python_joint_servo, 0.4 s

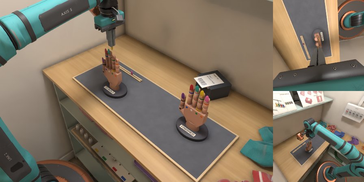R joints -21 -10 93 0 97 -86, 507 175 1123, 0 0 -100, -95 -30 0, 1. Camera 224 -632 1604, 33 68 -66, 90 -44 0
arm.servo_j([-0.373, -0.177, 1.620, -0.001, 1.696, -1.502])
arm.gripper.move(0.001)

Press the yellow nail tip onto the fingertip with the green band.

arm.servo_j([-0.372, -0.182, 1.634, -0.003, 1.691, -1.504])
arm.gripper.move(0.000)
